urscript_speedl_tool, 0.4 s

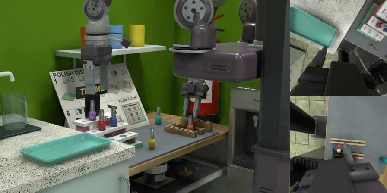R 181 402 1696, -17 91 -37, -90 1 44, 30. L -136 216 1245, 0 100 0, 41 0 91, 73. Base. Camera 493, 0 19 98, 100 0 0

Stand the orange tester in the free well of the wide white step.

speedl(in_tool([-0.013, -0.001, 0.029, 0.00, 0.00, 0.00]), a=5) # right
rq_move(173) # right
speedl(in_tool([0.000, 0.000, 0.000, 0.00, 0.00, 0.00]), a=5) # left
rq_move(57) # left
set_base([0.000, 0.000, 0.000])
